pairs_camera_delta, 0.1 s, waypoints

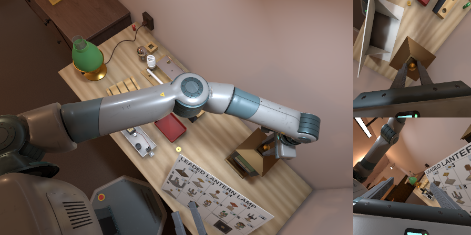R 28 324 771, -34 -90 27, 44 11 89, 128. L 350 119 861, -3 35 94, 9 -93 35, 35. Base. Camera 1927, 3 -35 -94

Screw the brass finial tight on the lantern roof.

R: position x=+0 y=+0 z=+0 rotation rx=+0.0 ry=+0.1 rz=+0.2 | L: position x=-1 y=+0 z=-1 rotation rx=+0.0 ry=-0.1 rz=-0.1 grip=+6 | base forward=+0 left=+0 turn_left=+0.0
